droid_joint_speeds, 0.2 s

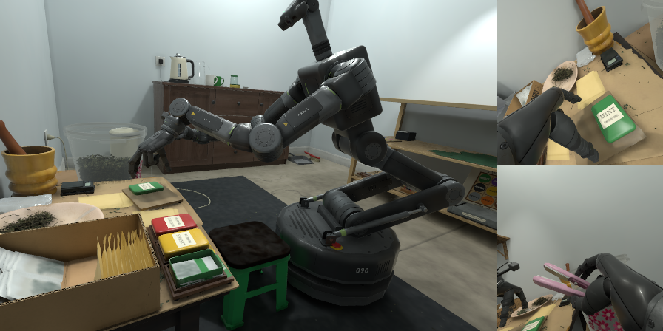R joints 63 24 -23 51 -31 49 116, 752 -178 160, 27 94 -19, 78 -10 61, 35, tips 12 21 124, 24 71 125, 7 70 125, -10 41 61, -22 40 56. L joints 77 9 -37 68 1 -87 61, 756 172 94, 0 0 -100, -83 -56 0, 96, tips 15 12 123, 24 -101 126, 7 -106 125, -10 -40 66, -21 -39 60. Torso joints 22. Base. Camera 538 1031 379, -11 -95 -28, -99 9 8

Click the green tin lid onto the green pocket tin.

[0.00, 0.00, 0.00, 0.01, 0.00, 0.00, 0.00, 0.79, 0.000, 0.000, 0.000, 0.000, 0.000, 0.000, 0.000, 0.000, 0.000, 0.000, 0.000, 0.000, 0.000, 0.000, 0.000, 0.18, -0.36, -0.09, -0.68, -0.18, 0.30, 0.18, 0.00, 0.000, 0.000, 0.000, 0.000, 0.000, 0.000, 0.000, 0.000, 0.000, 0.000, 0.000, 0.000, 0.000, 0.000, 0.000, 0.000, 0.000, 0.000, 0.00]
